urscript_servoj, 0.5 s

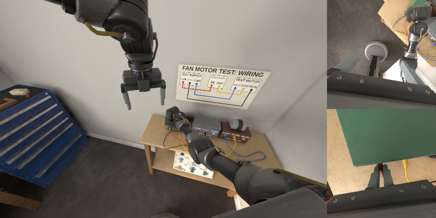R joints 43 -1 -8 49 -10 -83 37, 686 -213 62, 14 -5 -99, -35 -94 0, 11. L joints 144 -7 -120 91 -50 53 -167, 458 -26 524, 0 0 -100, 0 -100 0, 110. Torso joints 866. Camera 135 -18 771, 74 -17 -65, -22 -98 0
servoj([0.7460, -0.0152, -0.1457, 0.8511, -0.1692, -1.4557, 0.6527]) # right
rq_move(229) # right
servoj([2.5206, -0.1142, -2.0952, 1.5923, -0.8666, 0.9276, -2.9193]) # left
rq_move(0) # left
set_torso([0.866])

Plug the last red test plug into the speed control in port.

servoj([0.6950, 0.0076, -0.2664, 0.9340, -0.0927, -1.3999, 0.7330]) # right
rq_move(255) # right
servoj([2.5198, -0.1158, -2.0956, 1.5907, -0.8666, 0.9277, -2.9194]) # left
